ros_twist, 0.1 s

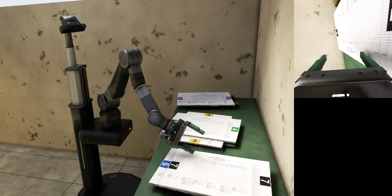R 677 -386 974, 90 -18 -40, -39 7 -92, 110. Base. Camera 777 -1440 1562, -28 90 -33, 96 28 -6

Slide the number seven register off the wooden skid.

twist: {linear: {x: 0.108, y: -0.198, z: 0.005}, angular: {x: -0.02, y: -0.13, z: 0.19}}
gripper: {position: 0.110}
cmd_vel: {linear: {x: 0.000, y: 0.000}, angular: {z: 0.00}}
